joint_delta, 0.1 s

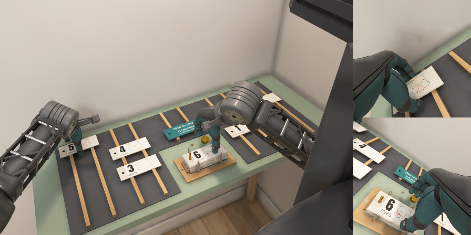R joints 33 14 -40 113 12 -98 39, 523 -38 897, 1 3 -100, 99 11 1, 60, tips 15 9 125, 24 84 126, 6 84 125, -10 41 64. L joints 66 46 -72 76 48 -56 44, 704 320 841, 2 0 -100, -99 -12 -2, 49, tips 15 -15 124, 23 -78 125, 6 -79 125, -10 -40 65. Torso joints 365. Base. Camera -22 193 1469, 75 -20 -63, -31 -95 -6

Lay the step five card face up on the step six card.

R509536551484547520456501t500500499i500501500m500501500r500500501 L500500500500500500500496t500498500i500502500m500502500r500499499 B500500500
